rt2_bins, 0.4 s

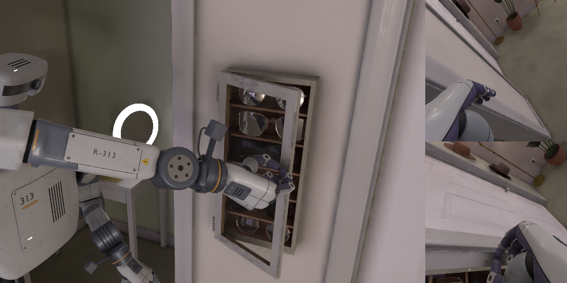R 664 80 1540, 27 96 0, 83 -23 -50, 0, tips 18 39 106, 19 54 108, 7 45 63, -10 43 56, -22 41 51. L 274 152 983, 0 0 -100, -100 0 0, 96, tips 15 12 123, 21 -106 124, 4 -106 125, -13 -107 122, -28 -104 102. Camera 790 -596 1867, -34 86 -38, 93 38 3

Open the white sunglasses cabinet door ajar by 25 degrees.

0 128 128 128 128 128 128 198 127 116 129 126 145 127 128 126 134 128 127 132 127 127 131 128 128 128 128 128 128 0 128 128 128 128 128 128 128 128 128 128 128 128 128 128 128
